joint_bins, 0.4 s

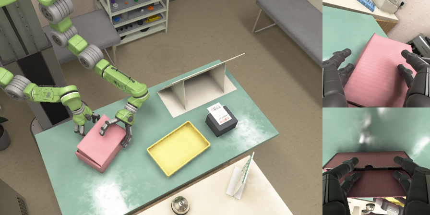R joints -37 1 47 68 42 -127 -35, 491 100 940, 22 11 -97, -44 90 0, 73, tips 18 -44 147, 18 45 147, -18 46 147, -18 -45 147. L joints 22 -2 61 29 98 -105 69, 600 167 957, 38 -82 -43, -62 -57 54, 104, tips 19 60 147, 18 -60 147, -18 -61 146, -18 58 147. Torso joints 754. Base. Camera 1248 -12 2266, -44 30 -85, 53 85 3

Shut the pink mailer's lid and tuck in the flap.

126 111 132 146 124 133 126 148 128 128 128 128 128 128 128 127 127 128 128 128 129 122 125 138 128 127 99 210 128 128 128 128 128 128 128 128 128 128 128 127 128 128 128 128
